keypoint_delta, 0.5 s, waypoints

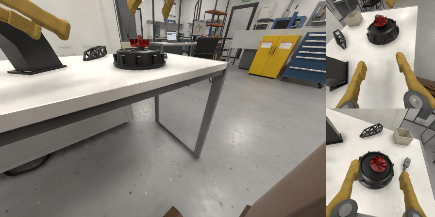R -36 -69 408, -53 59 61, 75 0 66, 100. L -212 -14 238, 34 53 78, 92 0 -40, 76. Camera 838, 1 54 84, 100 -1 0

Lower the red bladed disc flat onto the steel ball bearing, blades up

R511489487501501499501500499 L500500500
